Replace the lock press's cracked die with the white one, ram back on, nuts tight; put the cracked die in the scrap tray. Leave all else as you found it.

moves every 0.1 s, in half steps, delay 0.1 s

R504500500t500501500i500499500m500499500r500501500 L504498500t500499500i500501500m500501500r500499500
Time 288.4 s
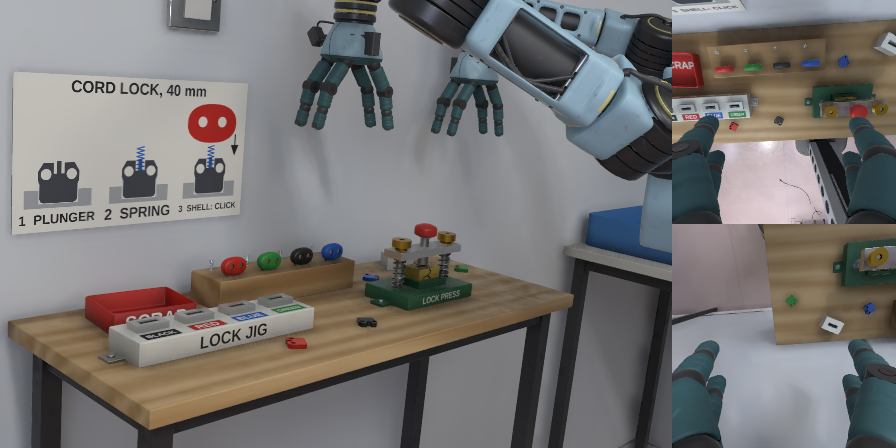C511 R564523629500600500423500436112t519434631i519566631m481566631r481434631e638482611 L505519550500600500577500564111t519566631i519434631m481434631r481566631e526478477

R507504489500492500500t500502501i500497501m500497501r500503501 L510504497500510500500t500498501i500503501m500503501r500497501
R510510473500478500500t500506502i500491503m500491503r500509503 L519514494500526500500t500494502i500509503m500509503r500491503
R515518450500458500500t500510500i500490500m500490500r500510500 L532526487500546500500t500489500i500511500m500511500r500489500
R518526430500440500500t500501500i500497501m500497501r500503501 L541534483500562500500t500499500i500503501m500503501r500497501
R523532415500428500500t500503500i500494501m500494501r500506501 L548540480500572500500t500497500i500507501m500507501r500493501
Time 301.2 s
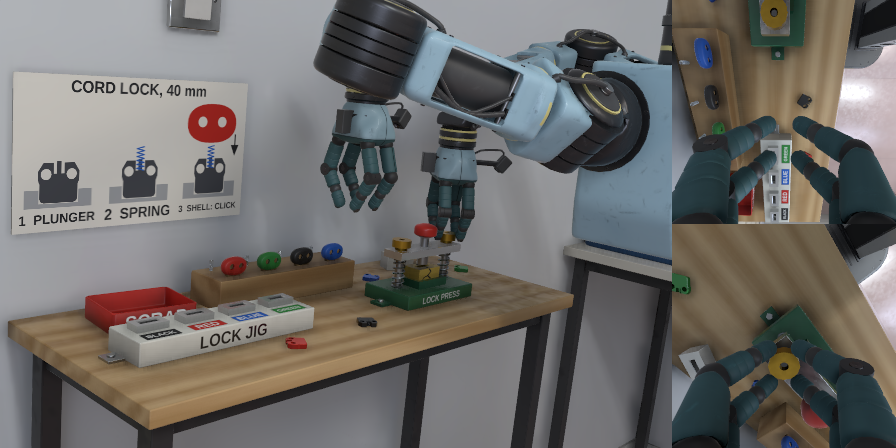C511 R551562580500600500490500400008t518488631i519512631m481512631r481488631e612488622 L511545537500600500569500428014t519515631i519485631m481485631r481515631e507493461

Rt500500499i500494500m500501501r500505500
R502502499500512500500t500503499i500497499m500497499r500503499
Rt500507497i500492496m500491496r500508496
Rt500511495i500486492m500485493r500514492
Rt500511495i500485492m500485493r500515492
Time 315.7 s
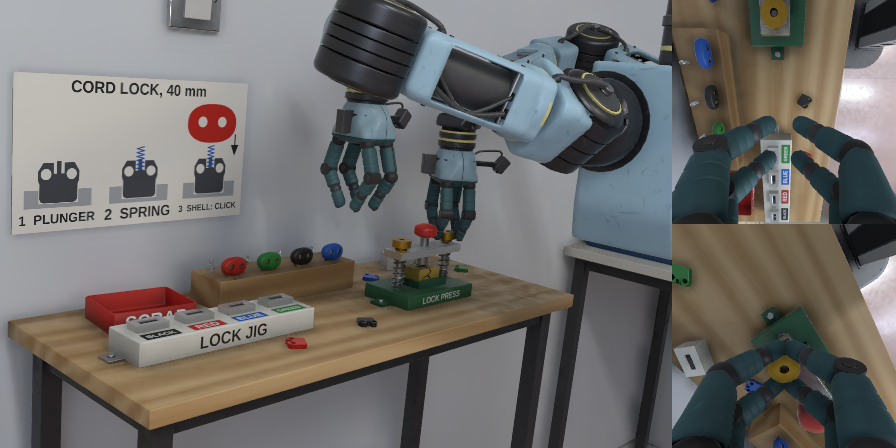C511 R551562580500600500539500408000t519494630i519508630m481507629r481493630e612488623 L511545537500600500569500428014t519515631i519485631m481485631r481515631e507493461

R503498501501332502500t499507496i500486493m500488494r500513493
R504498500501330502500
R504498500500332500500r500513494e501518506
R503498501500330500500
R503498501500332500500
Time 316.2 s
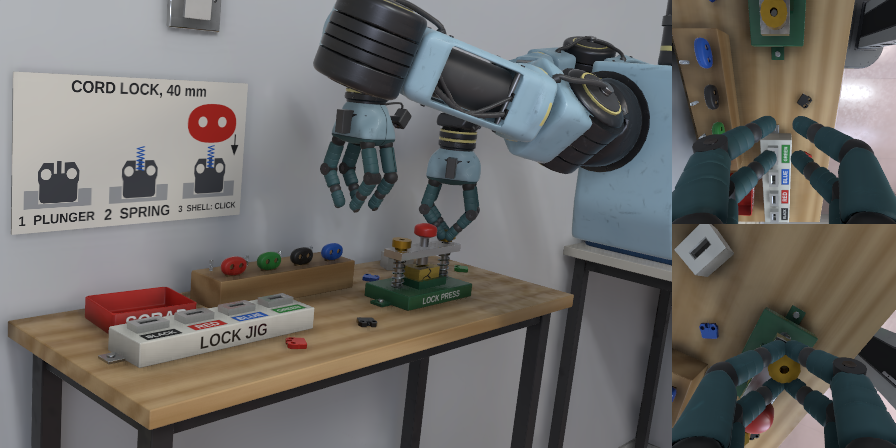C511 R551562580500600500599500484000t519495629i519507630m481506629r481494630e612492624 L511545537500600500569500428014t519515631i519485631m481485631r481515631e507493461

R503498501498332501500
R503498501500332500500
R503498501500330500500
R503498501500330500500
R503498501500330500500e499514503
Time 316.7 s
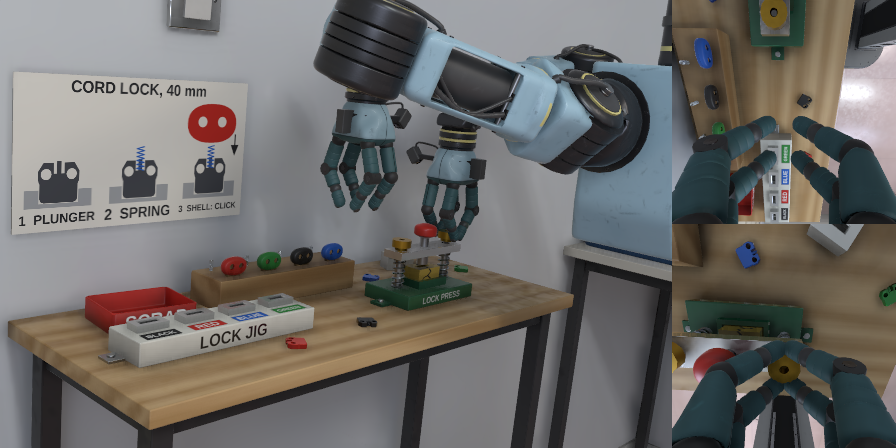C511 R551562580500600500558500582000t519495629i519507630m481506629r481494630e612496625 L511545537500600500569500428014t519515631i519485631m481485631r481515631e507493461

R503498501498332501500
R503498501498332501500
R502498499498332501500
R502498499500330500500
R502498499501330502500
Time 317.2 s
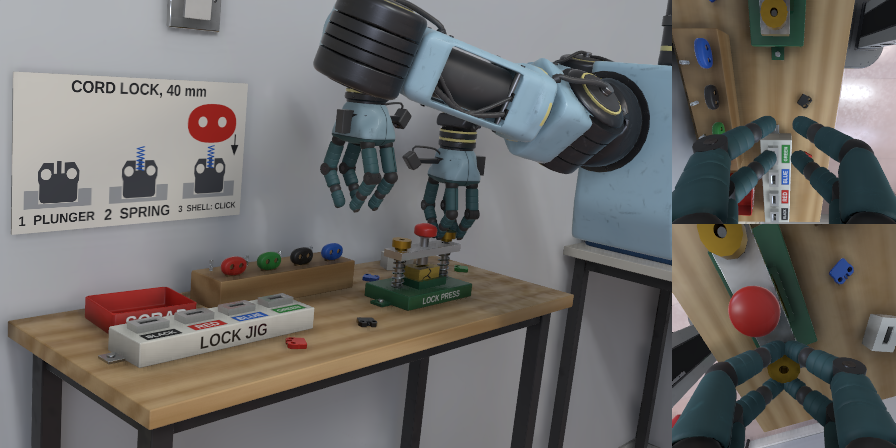C511 R551562580500600500452500587000t519495629i519507630m481506629r481494630e612499626 L511545537500600500569500428014t519515631i519485631m481485631r481515631e507493461

R502498499500330500500e501508502
R502498499500332500500
R502498499500340500500i500487494m500489495
R502496499500382500500t500503499i500492496m500493497r500508496
R503496501500428500500t500497501i500500499m500501500r500499499
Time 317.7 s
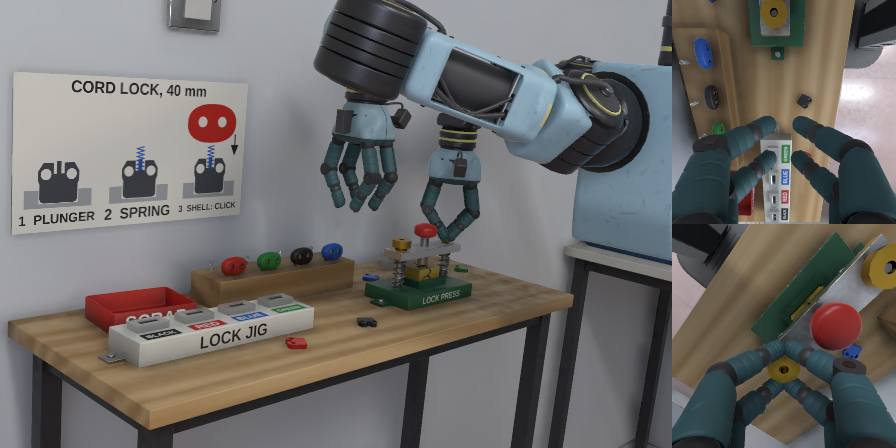C511 R551562580500600500400500495000t519495629i519507630m481506629r481494630e612501626 L511545537500600500569500428014t519515631i519485631m481485631r481515631e507493461

R503496501500468500500t500492502i500506501m500507502r500493501
Rt499492501i500507501m500508501r500493501
Rt499492501i500507501m500508501r500493501
Rt499495501i500504501m500507501r500496501
Rt500498500i500501500m500502500r500499500
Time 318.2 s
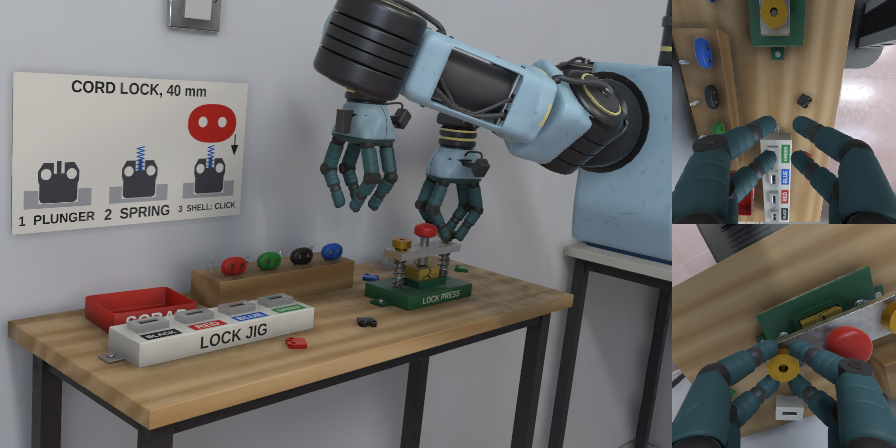C511 R551561580500600500407500464011t519486631i519514631m481513631r481487631e612502626 L511545537500600500569500428014t519515631i519485631m481485631r481515631e507493461

Rt500501500
R504498498500508500500i500499500m500498500
R504494498500550500500
R504492498500598500500t500501500
R502490499500638500500
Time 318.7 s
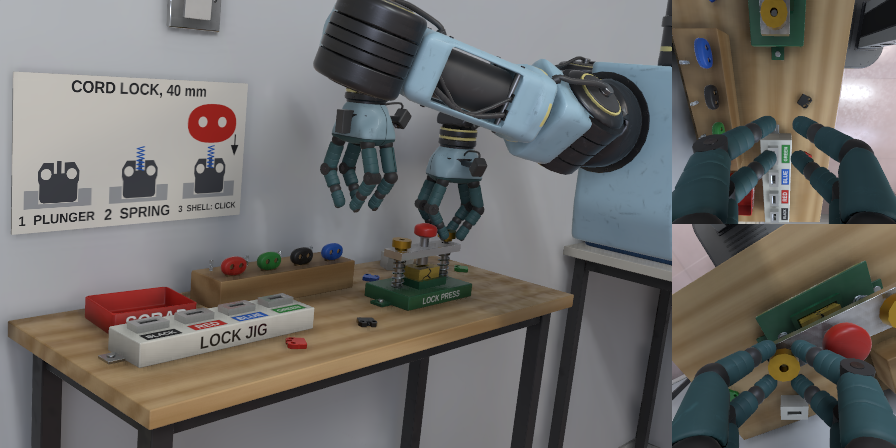C511 R551561580500600500403500476013t518485631i519514631m481514631r481486631e612502626 L511545537500600500569500428014t519515631i519485631m481485631r481515631e507493461

R502490499500656500500e501480497
R503492501500664500500
R503494501500668500500
R503496501501668502500
R504498498501670502500
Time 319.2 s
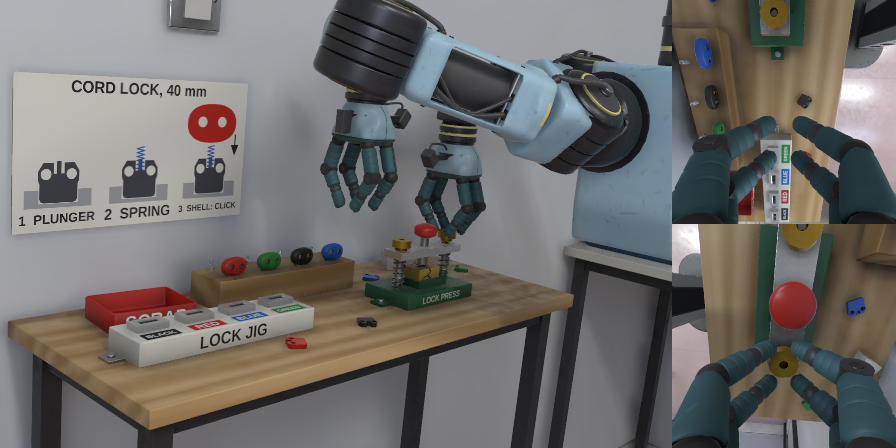C511 R551560580500600500438500579012t518486631i519514631m481514631r481486631e612498626 L511545537500600500569500428014t519515631i519485631m481485631r481515631e507493461

R504498498500668500500
R504500498500668500500e500482496
R502498499500668500500
R503498501500670500500
R503498501500670500500
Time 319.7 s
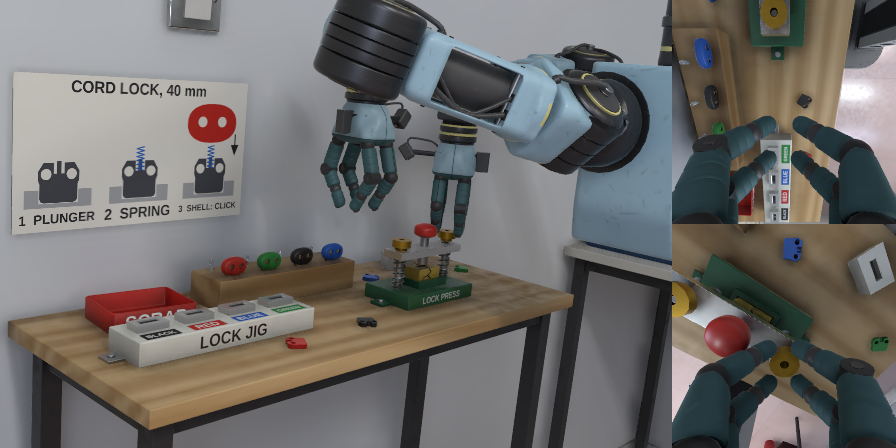C511 R551560580500600500534500594012t518486631i519514631m481514631r481486631e612496625 L511545537500600500569500428014t519515631i519485631m481485631r481515631e507493461

R503498501500668500500
R503500501500668500500e501476493
R504500498500668500500
R502500499500668500500
R504500498500670500500
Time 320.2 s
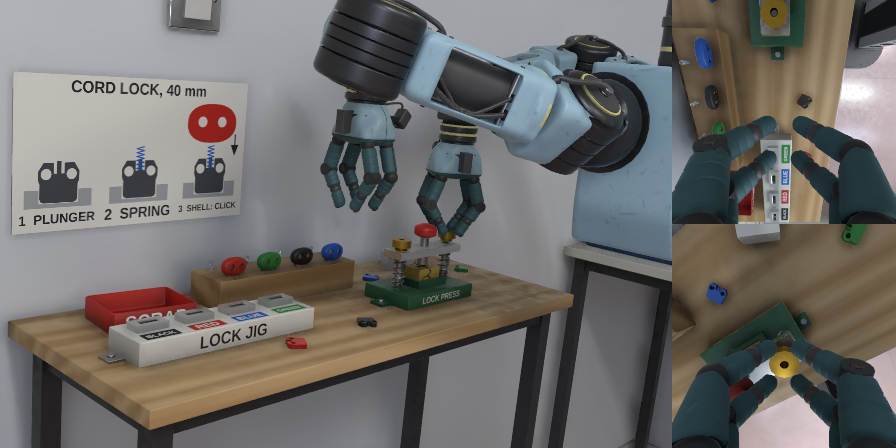C511 R551560580500600500599500510012t518486631i519514631m481514631r481486631e613492624 L511545537500600500569500428014t519515631i519485631m481485631r481515631e507493461

R503500501500670500500
R504500500500670500500
R503504501500668500500
R503508501500668500500e498472486
R502508499500668500500e496470482
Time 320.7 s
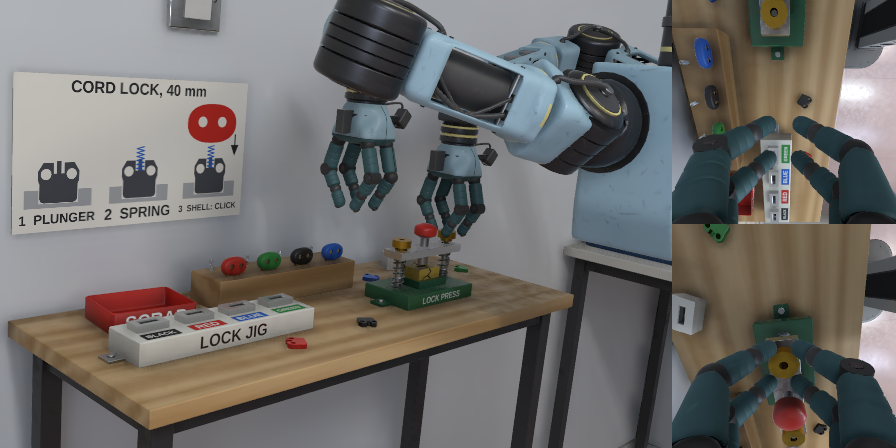C511 R551560580500600500552500415012t518486631i519514631m481514631r481486631e613487623 L511545537500600500569500428014t519515631i519485631m481485631r481515631e507493461

R502508499500660500500t500505500i500495500m500496500r500505500e496470482
R502506499500620500500
R503504501t500502500i500498500m500498500r500502500
Rt500502498i500496498m500496498r500503498
Rt500505497i500494497m500493497r500505497
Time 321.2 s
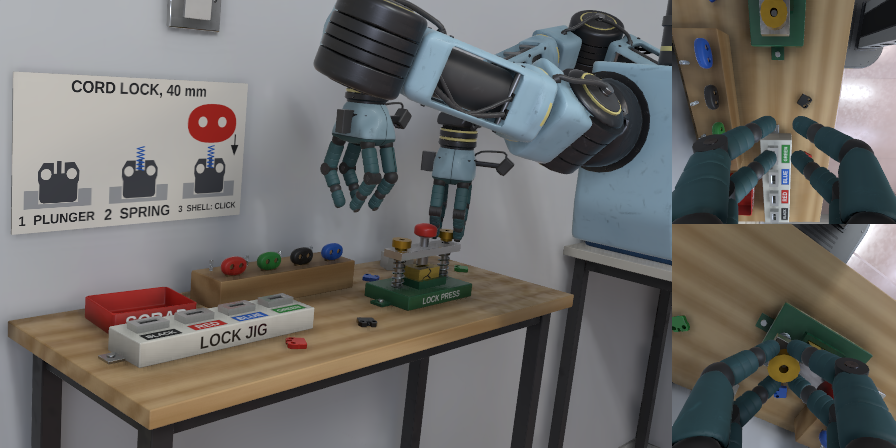C511 R551562580500600500472500404006t519489631i519511631m481512631r481489631e612482620 L511545537500600500569500428014t519515631i519485631m481485631r481515631e507493461

Rt500504498i500496498m500494497r500503498
Rt500503499m500495498r500503499
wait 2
R503500501500450500500
R503500501500402500500
R503500501500360500500
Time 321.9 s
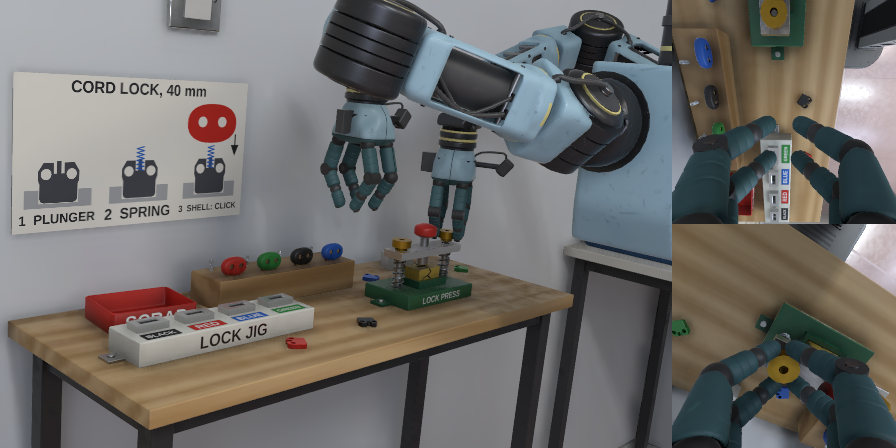C511 R551562580500600500480500402003t519490630i519509630m481510630r481490630e612483620 L511545537500600500569500428014t519515631i519485631m481485631r481515631e507493461

R503498501500342500500i500495498m500495498r500504498
R502498499500334500500t500503499i500494498m500494498r500505498
R502498499500332500500t500504498i500493497m500493497r500506497
R502498499500332500500
R503500501500332500500
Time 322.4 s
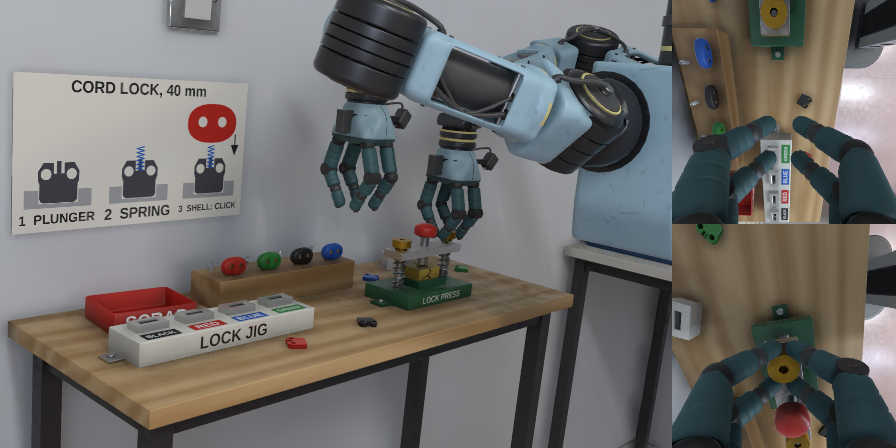C511 R551562580500600500567500426002t519491630i519509630m481509630r481490630e612488623 L511545537500600500569500428014t519515631i519485631m481485631r481515631e507493461

R503498501500332500500e502520508
R503498501501330502500
R503498501501330502500
R502498499500330500500
R502498499500332500500
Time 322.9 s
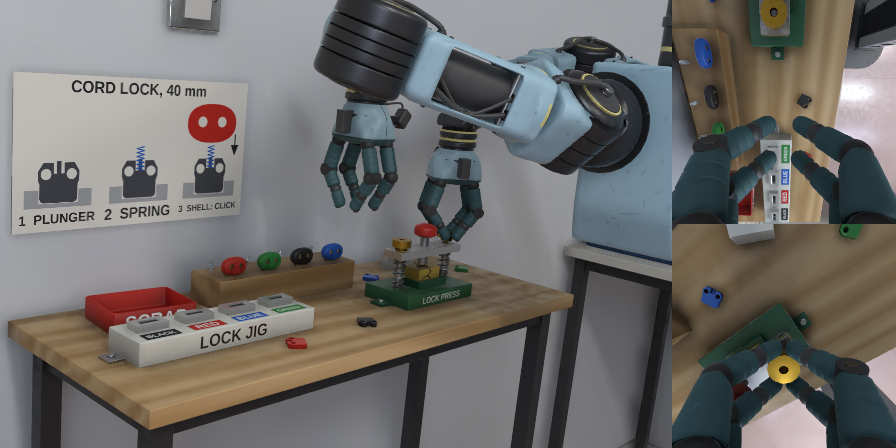C511 R551562580500600500596500528002t519491630i519509630m481509630r481491629e612493624 L511545537500600500569500428014t519515631i519485631m481485631r481515631e507493461

R502498499500332500500
R502498499498332501500e500516504
R502498499498332501500
R502498499500330500500
R502496499500330500500
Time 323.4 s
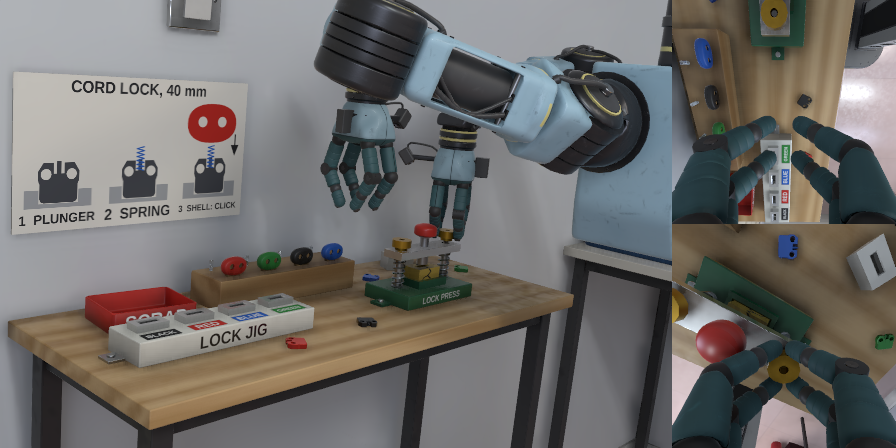C511 R551562580500600500505500600002t519491629i519509630m481509630r481491629e612497625 L511545537500600500569500428014t519515631i519485631m481485631r481515631e507493461

R502496499500330500500
R502496499500332500500
R504496498500332500500
R504496500500332500500e501508502
R504496500500332500500
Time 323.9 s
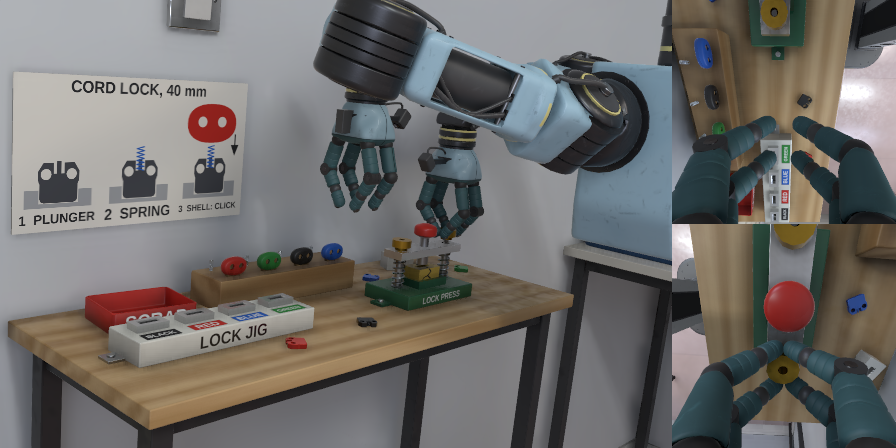C511 R551561580500600500418500558000t519492629i519507629m481508629r481491629e612500626 L511545537500600500569500428014t519515631i519485631m481485631r481515631e507493461

R503496501500340500500
R502494499500380500500
R502492499
R503490501500468500500
R504486500
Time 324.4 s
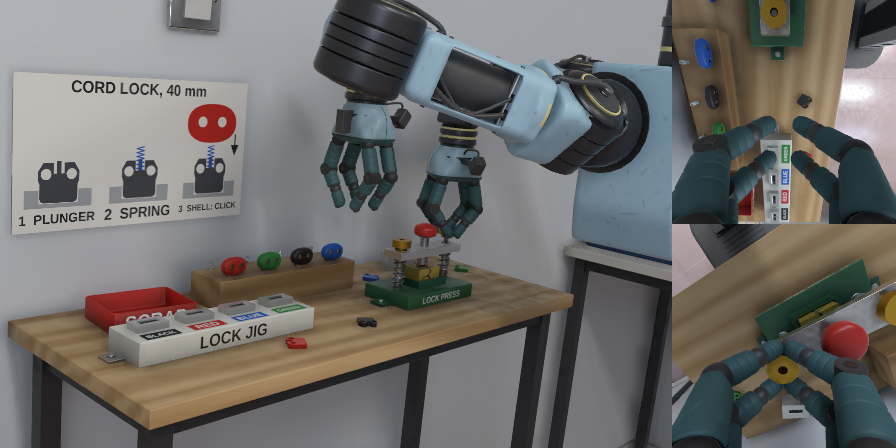C511 R551561580500600500405500469000t519492629i519507629m481508629r481492629e612501626 L511545537500600500569500428014t519515631i519485631m481485631r481515631e507493461

R504482500t499500500i500499499m500499499r500502499
R504482500
R502484499i500498499m500498499
Rt500501500i500497499m500496499r500503499
Rt500502500i500496499r500504499
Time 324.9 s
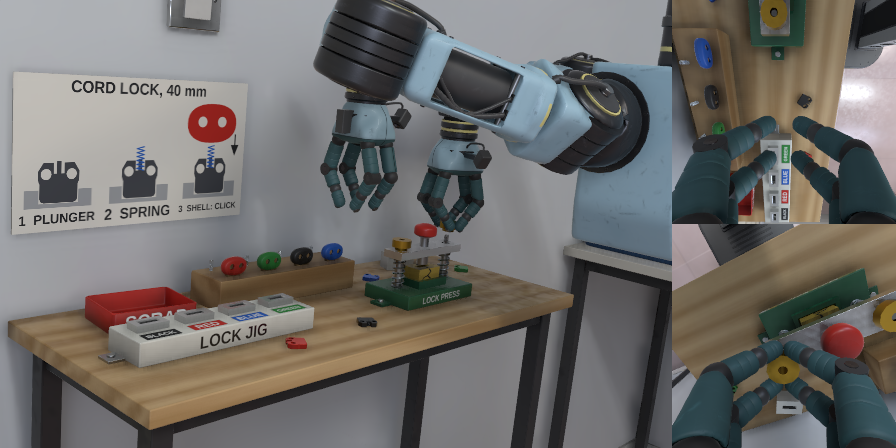C511 R551558580500600500407500464000t519491629i519507629m481508629r481491629e612500626 L511545537500600500569500428014t519515631i519485631m481485631r481515631e507493461

Rt500503499i500496498m500495498r500505498
hold
hold
R519498507500516500500 L516500515
R540498514500538500500 L531500532
R571498528500568500500 L552502557
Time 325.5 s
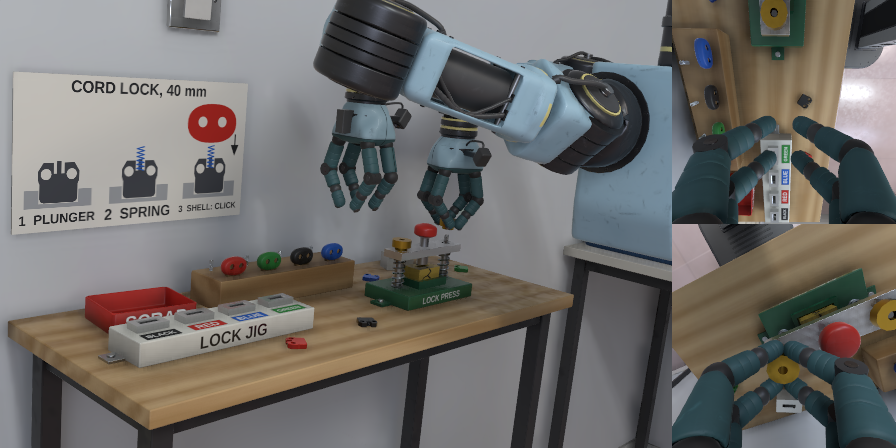C511 R552557580500600500405500468000t519492629i519507629m481508629r481492629e614499627 L512545538500600500569500428014t519515631i519485631m481485631r481515631e507492463

R596498538500594500500 L569502580
R615502545500620500500e604488550 L583504593e491440611
R620514547500638500500e613492546 L584506597e497442619
R605542538499648498500e600504536 L577506585e504452605
R580572528497650499500e575522526 L561504566
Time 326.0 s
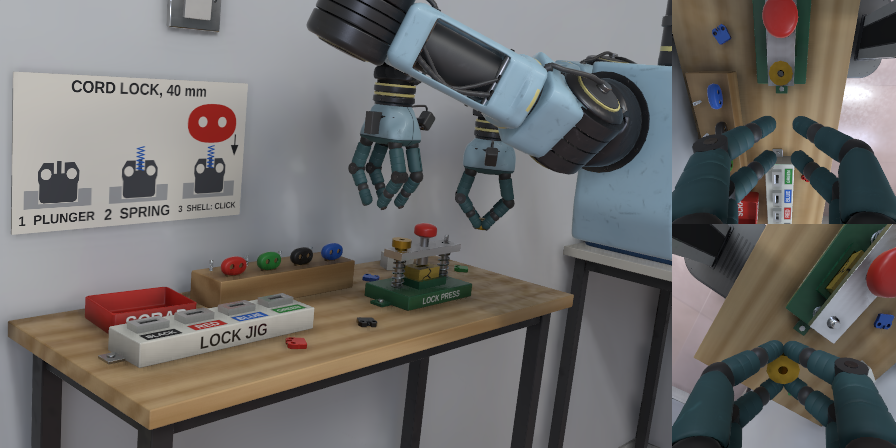C511 R568558587499600500403499526000t519492629i519507629m481508629r481492629e628498635 L523546552499600499569500428014t519515631i519485631m481485631r481515631e505484479

R550598516497644499500 L541502543
R525608506499630498500
R511598499499604498500
R505580497500576500500 L504500500502502499500
R504560498500546500500
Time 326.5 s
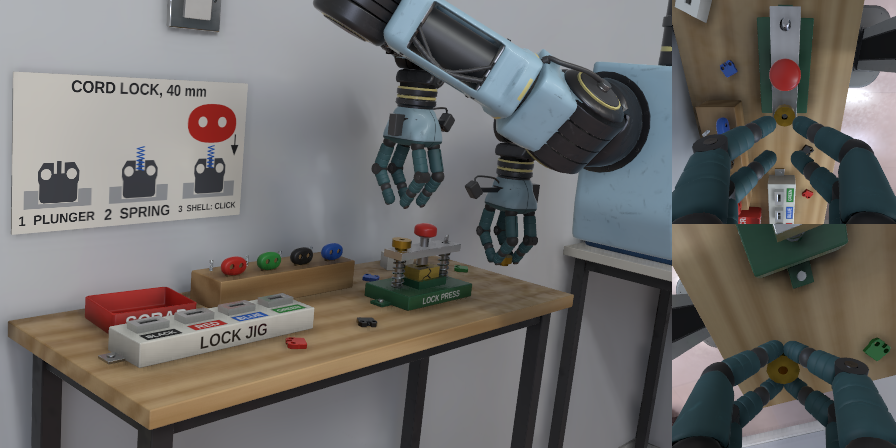C511 R578575591500600499462501592000t519492629i519507629m481508629r481492629e637504638 L531546561500600499569500428014t519515631i519485631m481485631r481515631e506479490

R504544498t499502499
R502526499t499499500i500499499m500499499r500501499
Rt499495501i500504501m500504501r500496501
Rt500492502i500508502m500508502r500493502
Ri500509502m500508502r500492502
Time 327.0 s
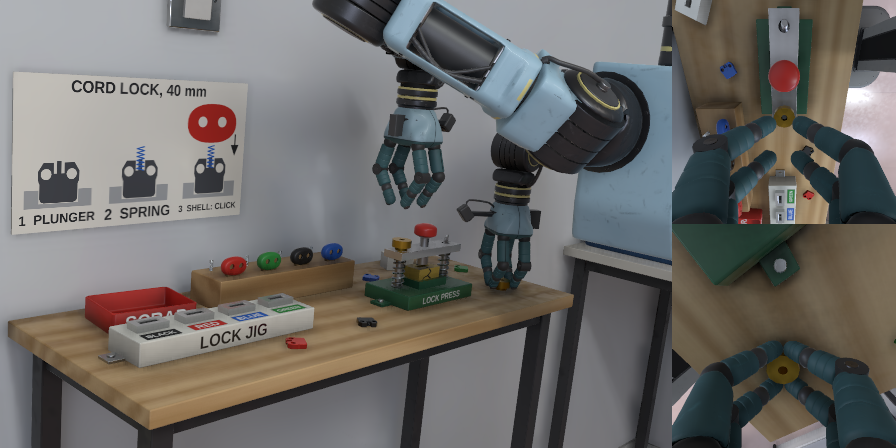C511 R579584591500600499481501598001t519490630i519508629m481509629r481491629e636509638 L531546561500600500569500427014t519515631i519485631m481485631r481515631e506479490

Rt500494502i500507502m500507502r500493502
Rt500498501i500503501m500503501r500497501
Rm500501500
Rt500501499
R502496499t500498499i500502500m500502500r500498500 L502500499500502500500
R502476499 L500512500500518500500
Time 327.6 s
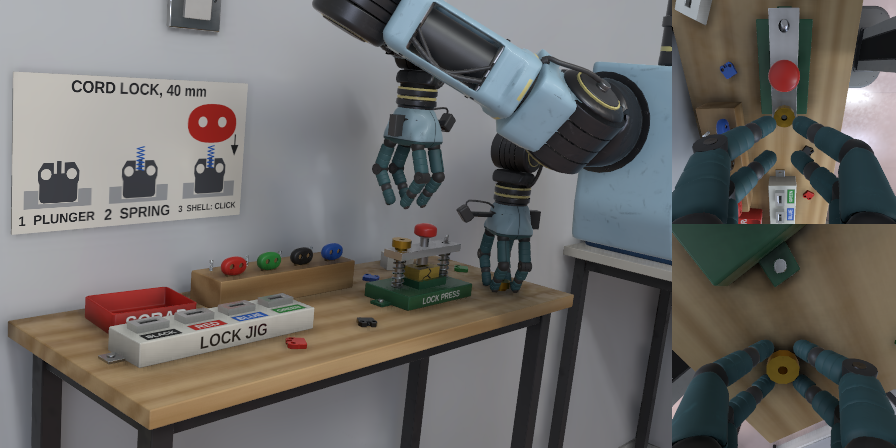C511 R578584591500600499481501598017t519483631i519517631m481517631r481483631e636509638 L531546561500600500569500427014t519515631i519485631m481485631r481515631e506479490

R502456499501508502500t500496500i500504500m500504500r500496500 L499526498500538500500
R502444499501540502500 L501546497500568500500
R502442499500580500500t500496500i500504500m500504500r500496500e506472499 L501560497500588500500
R502444499500616500500i500503500m500503500e506470499 L501562497500592500500
R502446499499636498500t500496500i500504500m500504500r500496500 L501556497502582499500
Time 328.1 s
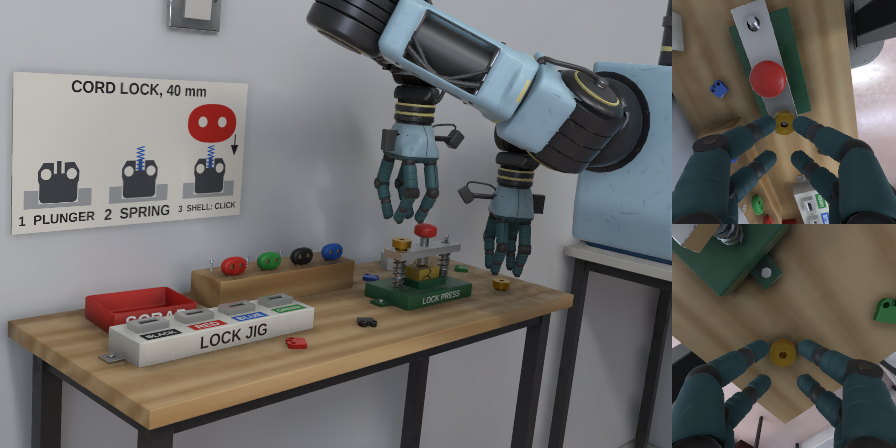C511 R579575591499600500505501600026t519478631i519521631m481521631r481479631e637506638 L531553561500600500539500408014t519515631i519485631m481485631r481515631e504483491

R502448499499646498500 L502546499502556499500
R502448499499650498500t500497500i500504500m500504500r500496500 L504538498t500494500i500505500m500505500r500495500
R501448497500650500500 L504528498
R504448498500650500500t500497500i500504500m500504500r500496500e502472495 Lt500494500i500505500m500505500r500495500
R502448499500650500500t500497500e505466496 Lt500494500i500500499m500505500r500495500
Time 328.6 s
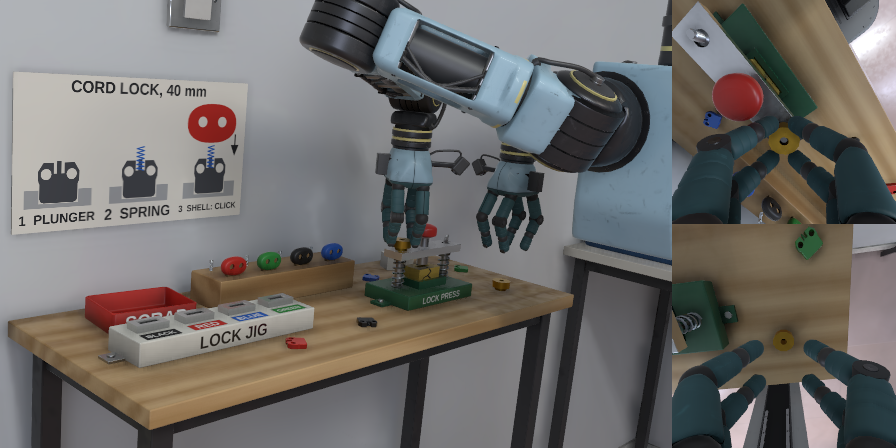C511 R579564591499600500590501544036t519474631i519526631m481526631r481473631e639500638 L531562561500600500510500400005t519510631i519489631m481489631r481511631e502488492

R502448499499652498500t500496500i500504500m500504500r500496500e504464494 Lt500494500i500499500m500505500r500495500
R502450499499650498500e504466494 Lm500506500r500494500
R502452499499646498500t500497500i500503500m500503500e506466495 L500502500t500495498i500506499m500506498r500495498
R502458499499626498500r500498500 Lt500491495i500514495m500512494r500488494
R502464499500602500500 Lt500487494i500520492m500518491r500483491
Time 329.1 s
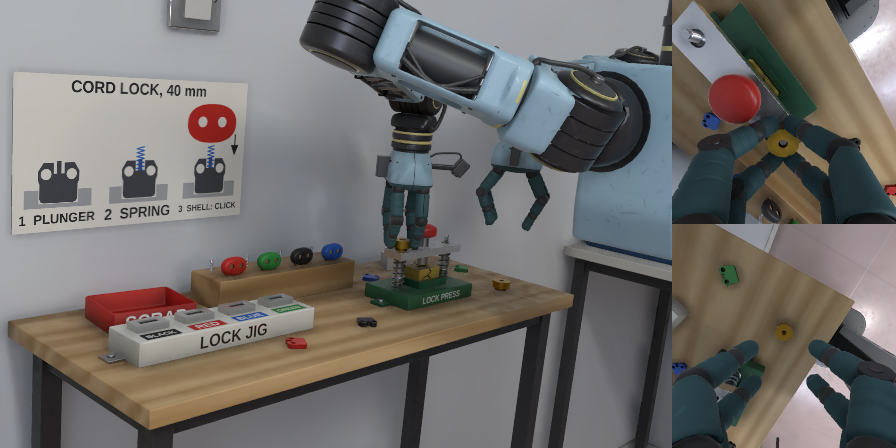C511 R579556591500600500591500458044t519470631i519530631m481530631r481470631e639494637 L531562561500600500510500400001t519506632i519489631m481492632r481507632e502488492

R502476499500566500500 L500500500t499488494m500517491
R502488499500536500500
hold
hold
hold
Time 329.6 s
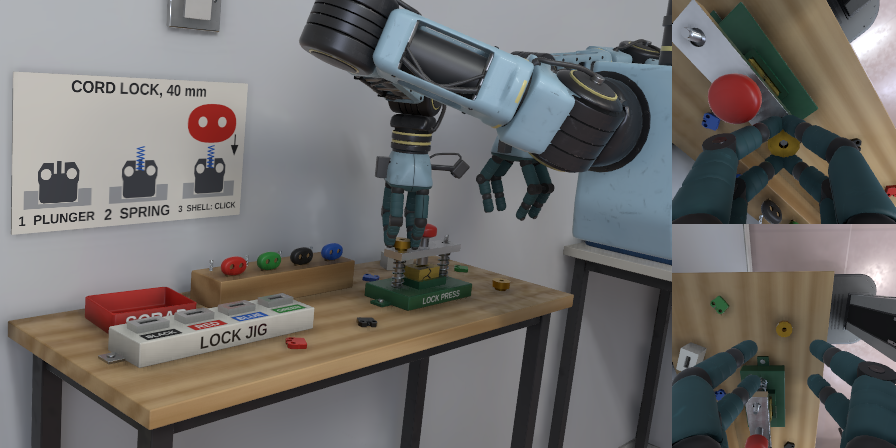C511 R579552591500600500569500428046t519469631i519531631m481531631r481469631e640491636 L531563561501600500510500400000t520505631i519492631m481496630r481504630e502488492

hold
L502498499498450501500e504488505
L502498499498400501500
L502498499498360501500e508480507
L500498500500342500500
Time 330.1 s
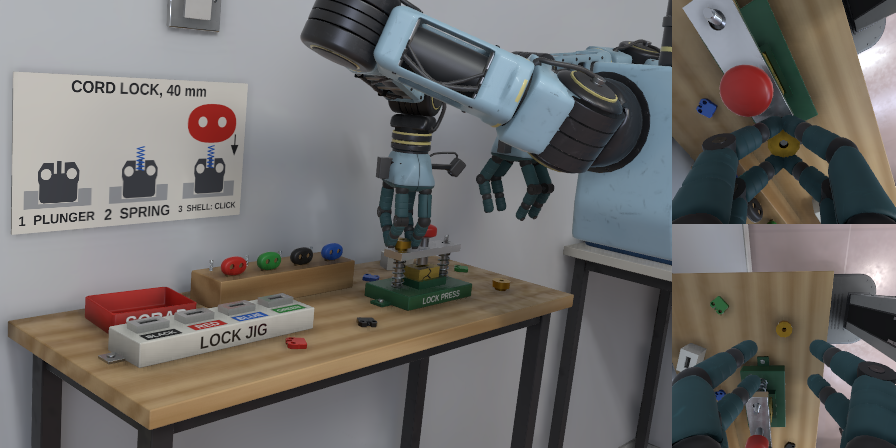C511 R579552591500600500569500428046t519469631i519531631m481531631r481469631e640491636 L531563561501600500537500407000t520505631i519492631m481496630r481504630e503487493

L500498500501336502500
L500498500501332502500e509478505
L500498500498332501500
L500498500500330500500
L500498500500330500500e512474507
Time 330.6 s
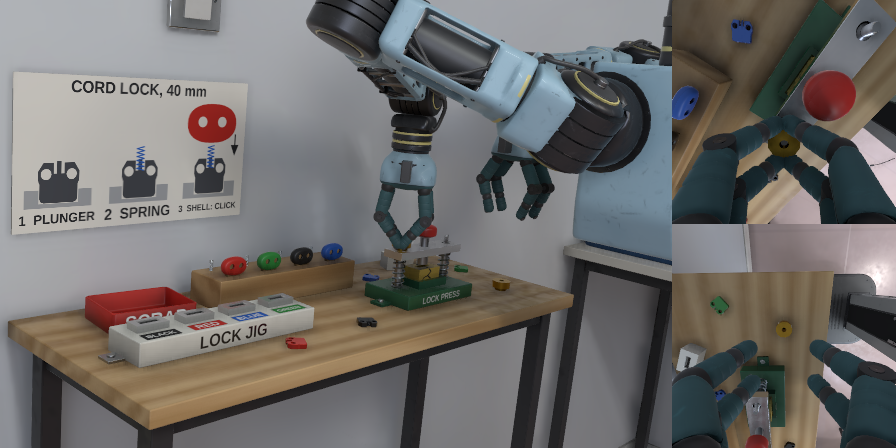C511 R579552591500600500569500428046t519469631i519531631m481531631r481469631e640491636 L531563561501600500600499490000t520505631i519492631m481496630r481504630e504484493

L500498500500330500500
L500498500498332501500
L500498500498332501500e503496505
L498498501498332501500
L498498501500330500500e498504501
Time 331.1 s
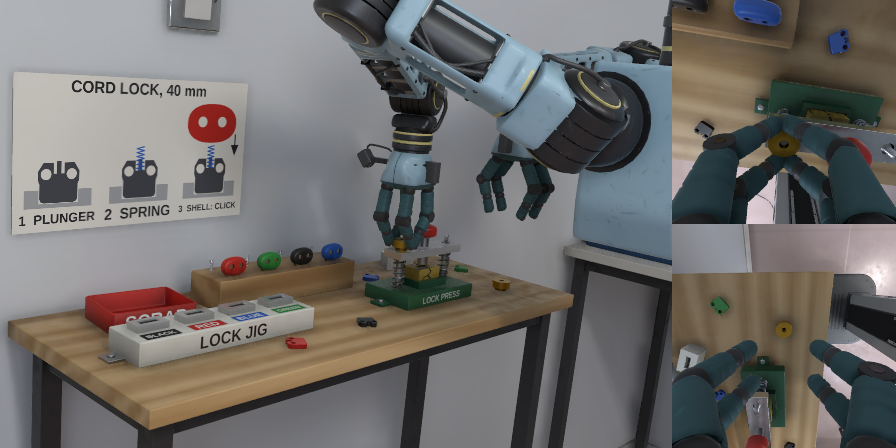C511 R579552591500600500569500428046t519469631i519531631m481531631r481469631e640491636 L531562561500600500552500585000t520504631i519493631m481496630r481504630e506480494

L498498501500330500500e498504501
L500498500500330500500
L499498498500332500500
L499498498500332500500e500500500
L499498498498332501500
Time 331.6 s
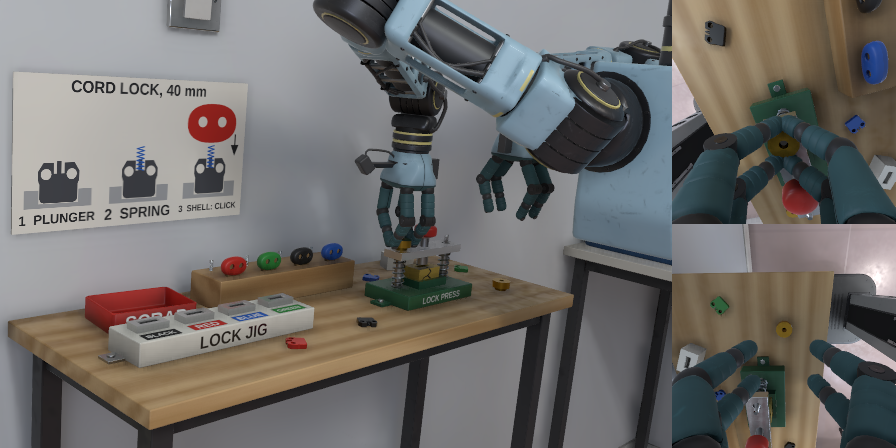C511 R579552591500600500569500428046t519469631i519531631m481531631r481469631e640491636 L531562561500600500445500584000t520504630i519493630m481496630r481504630e506480494

L499498498498330501500e499500503
L499498498500330500500e498506501
L499498498500330500500
L499498498500332500500
L501498497500340500500
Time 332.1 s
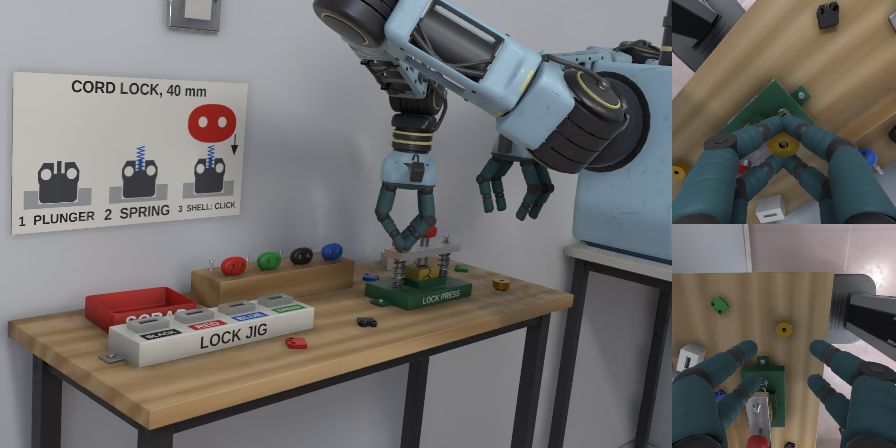C511 R579552591500600500569500428046t519469631i519531631m481531631r481469631e640491636 L531562561500600500401500487000t520503630i519493631m481496630r481503630e506480494

L502496499500380500500t499495497i500510495m500508495r500492495
Lt499504499i500500498m500498499r500503499
L502494499t499510501i500494501m500491501r500510501
Lt499509501i500493501m500490501r500511501
Lt499508501i500493501m500491501r500510502
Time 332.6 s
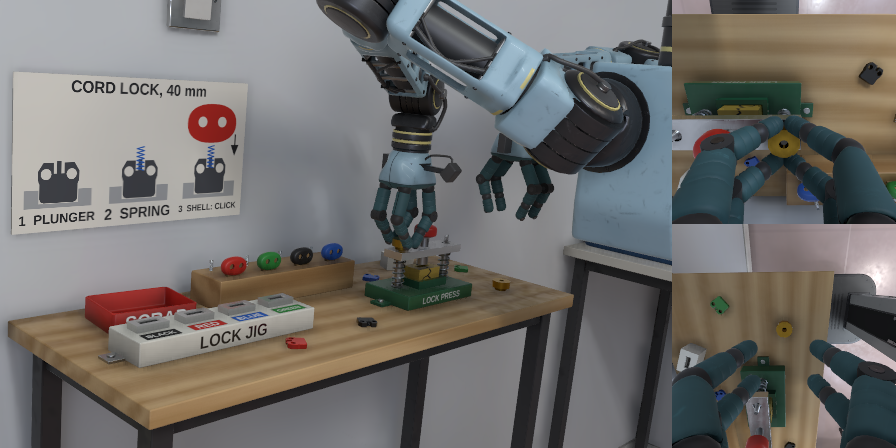C511 R579552591500600500569500428046t519469631i519531631m481531631r481469631e640491636 L531562561500600500428500431003t519510631i519490631m481491630r481508630e507478494

Li500494500r500506501
Lt500501500i500497500m500499500r500501500
Lt500499500i500501500
L501500497
Lm500501500r500499500
L501498497500526500500
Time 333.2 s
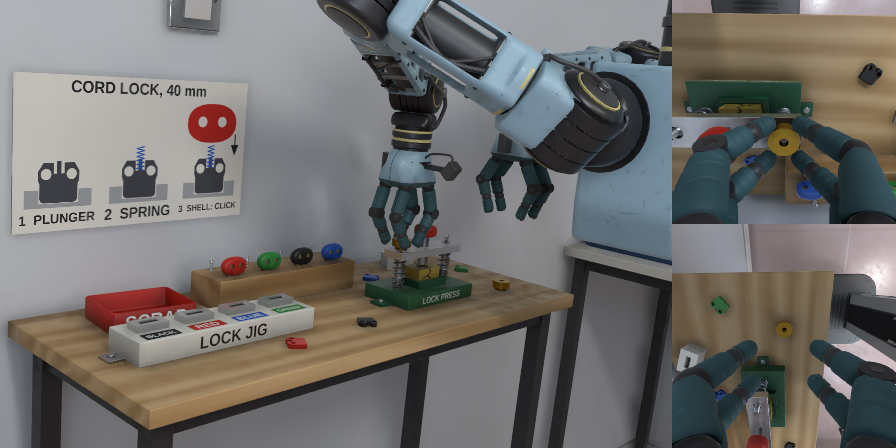C511 R579552591500600500569500428046t519469631i519531631m481531631r481469631e640491636 L531562561500600500428500431013t519514631i519485631m481485631r481515631e507478494

L502494499500574500500
L502490499500620500500e492514497
L502490499500648500500e491516495
L502490499500662500500e491518495
L502494499500666500500e489522496
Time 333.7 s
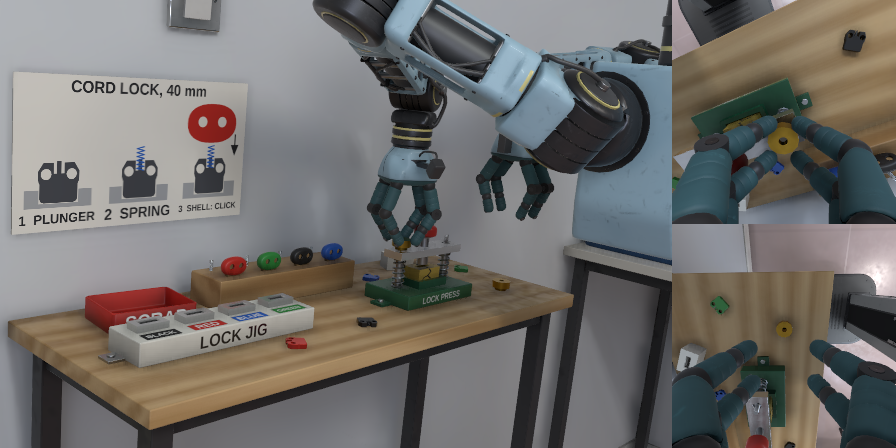C511 R579552591500600500569500428046t519469631i519531631m481531631r481469631e640491636 L531561561500600500404500473012t519514631i519486631m481486631r481514631e506480493

L502496499500668500500
L501498497500668500500
L502498499502668499500e492520497
L502500499502668499500
L504500498502670499500
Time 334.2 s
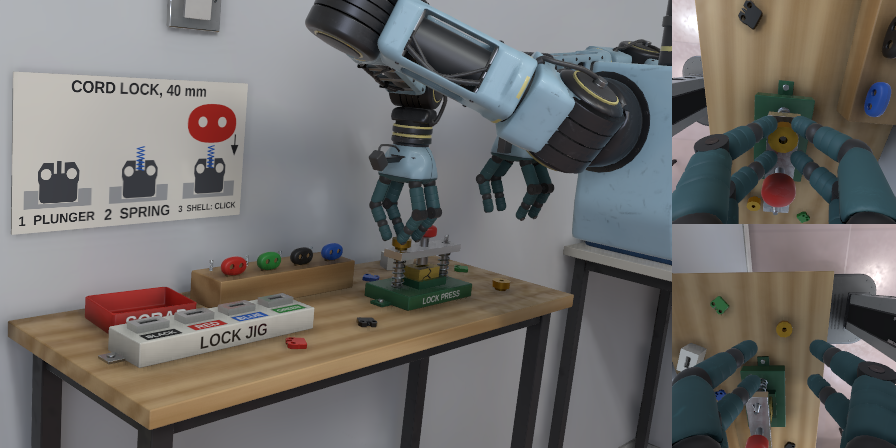C511 R579552591500600500569500428046t519469631i519531631m481531631r481469631e640491636 L531560561500600500433500574012t519514631i519486631m481486631r481514631e504484492

L502500499501670502500e493516499
L501500497501670502500
L502498499500668500500
L502498499500668500500e495514498
L502498499500668500500
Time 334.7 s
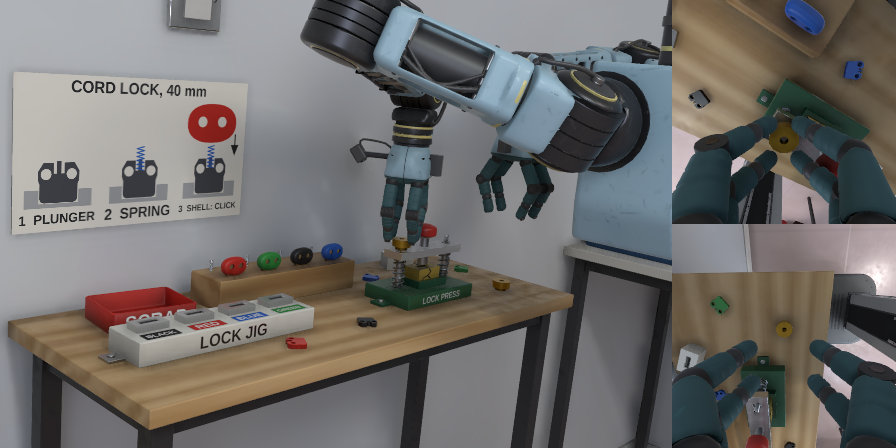C511 R579552591500600500569500428046t519469631i519531631m481531631r481469631e640491636 L531560561500600500548500588012t519514631i519486631m481486631r481514631e502488492

L502500499502668499500
L502500499502668499500e496516500
L501500497500668500500
L501500497500668500500
L502502499500670500500e496512502
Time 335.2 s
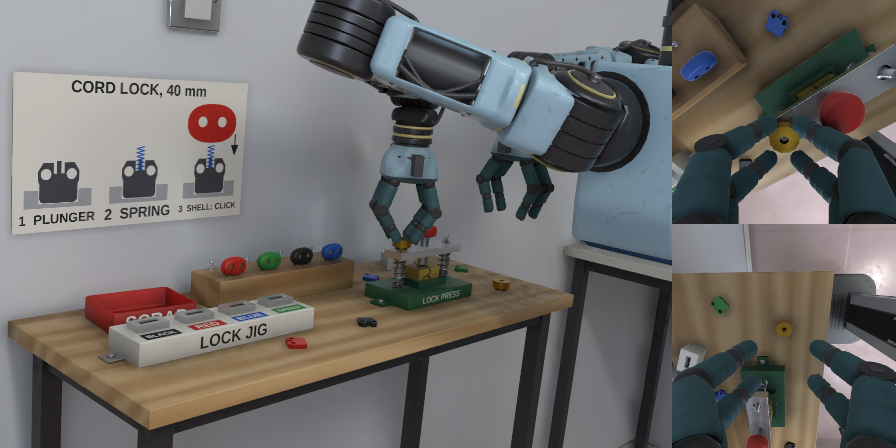C511 R579552591500600500569500428046t519469631i519531631m481531631r481469631e640491636 L531560561500600500600500495012t519514631i519486631m481486631r481514631e501491492

L502506499500670500500
L502508499500670500500
L502510499500668500500e496514502
L502508499500642500500t500495500i500505500m500505500r500495500e497508499
L502506499500594500500
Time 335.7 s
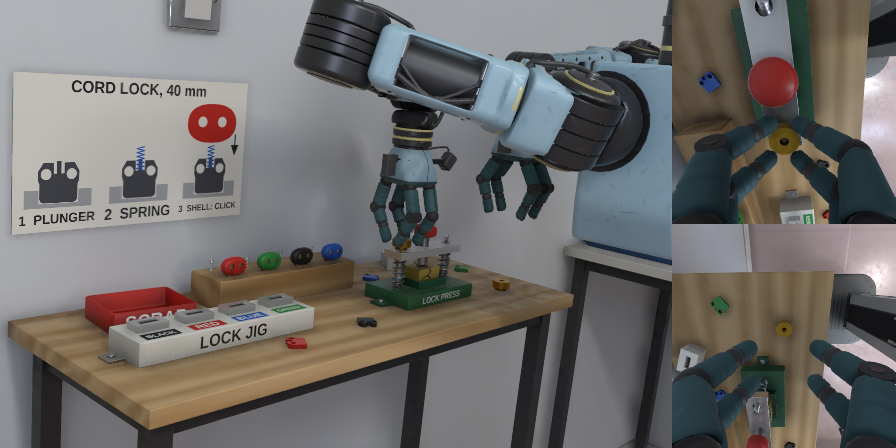C511 R579552591500600500569500428046t519469631i519531631m481531631r481469631e640491636 L531561561500600500549500413012t519514631i519486631m481486631r481514631e501493492

L502504499t500495500i500505500r500495500
Lt500500499i500500499m500505500r500500499
Lm500502500
Lt500495498i500508497m500505498r500493497
Lt500491497i500514495m500509495r500487495
